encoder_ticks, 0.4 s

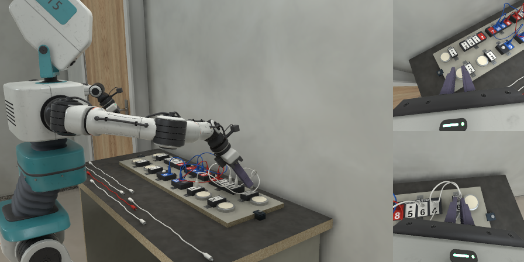R joints 81 53 -93 89 53 -60 64, 643 -352 78, 56 -15 -81, -26 -96 0, 11. L joints 113 83 -113 117 86 -55 13, 501 338 179, 53 -23 -82, -40 -92 0, 19. Torso joints 356. Base. Camera -234 -1322 554, 55 81 -21, 82 -56 -3
2968,2646,985,3060,2647,1367,2775,11,3337,2992,764,3381,3022,1426,2192,19,356,0,0,2048

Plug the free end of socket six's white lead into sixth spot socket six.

2942,2640,981,3052,2624,1387,2792,0,3336,2989,764,3379,3022,1427,2193,19,356,0,0,2048
